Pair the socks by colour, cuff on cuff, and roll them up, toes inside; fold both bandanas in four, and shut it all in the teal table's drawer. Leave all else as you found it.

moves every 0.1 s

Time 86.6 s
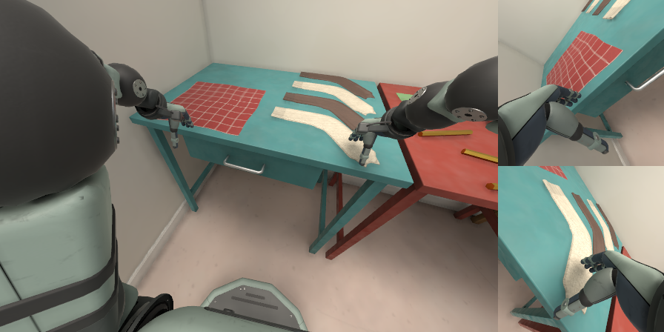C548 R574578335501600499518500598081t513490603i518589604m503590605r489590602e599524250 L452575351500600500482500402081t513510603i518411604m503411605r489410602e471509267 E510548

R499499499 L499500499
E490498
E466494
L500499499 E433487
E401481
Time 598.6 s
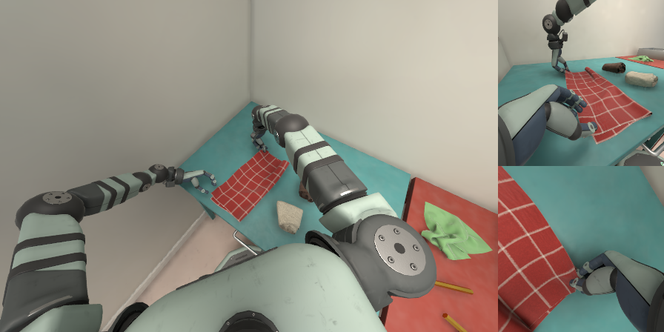C558 R520669376552573455445568548000t514535605i519542606m503540605r489538603e528581325 L458659323561565455437505422030t513482604i518439605m504439605r490439602e401586273 E480558

L495483493510500514500
L496483493510501514500e493464497
L496485493510501513500e495467494
L498491496506500508500
hold
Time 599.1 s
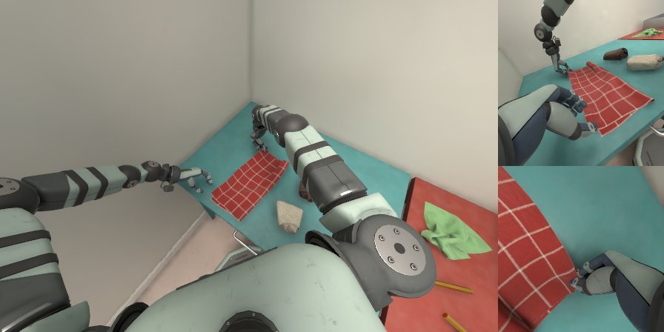C558 R519669376552573455445568548000t514535605i519542606m503540605r489538603e528581325 L456652322546582466436505423030t513482604i518440605m504439605r490439602e397566271 E480558

L500500499
L500499499
hold
hold
R500497498502500501500t501517493
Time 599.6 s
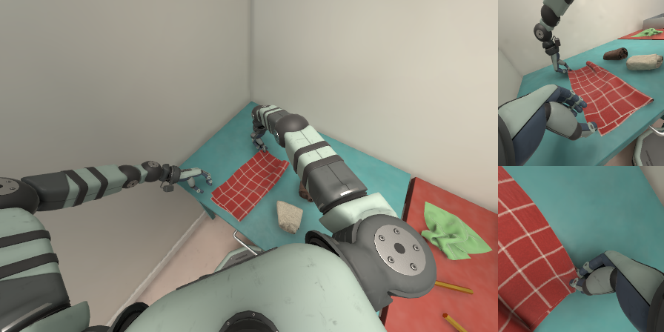C558 R520669376552573455445568548000t514535605i519542606m503540605r489538603e528581325 L456652321546582466436504423030t513482604i518440605m504439605r490439602e397566271 E480558

R500496498503499503500t500511495i498493497m500499498r500504500
R499496499503499503500t499499499i499504500m500508500r499511500
R499496499503500503500t499490500i499514501m500513500r500513500
R498496500503500504500t500488500i500512499m500514500r500515501
R496496503504500505500i500510499m500510500r501508500
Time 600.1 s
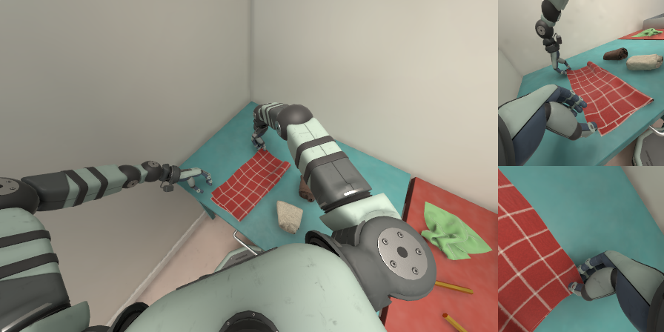C558 R518667377547579460440561551014t513527604i518553605m503553605r489553603e528574325 L456652321546582466436504423030t513482604i518440605m504439605r490439602e397566271 E480558

R494497503505500506500t500495500i500503499m500504500
R494496503505500506500
R494496503505500506500
R495496503506500506500
R498492499507501507500
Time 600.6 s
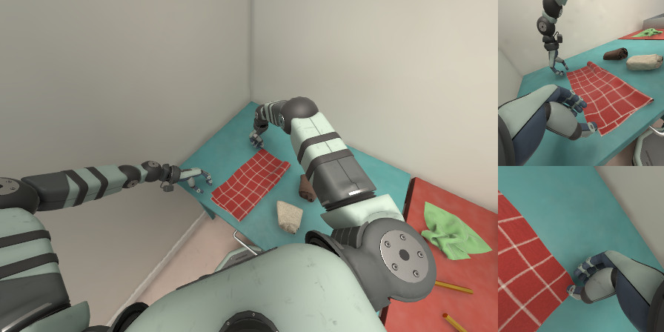C558 R515666380537587469434549557019t513524604i518555605m503555605r490555602e530569326 L456652321546582466436504423030t513482604i518440605m504439605r490439602e397566271 E480558

R501489495508501509500e513475501
R502487494509501511500e516474500
R502487494509502511500e515478499
R502487494509502510500
R501488494508501509500
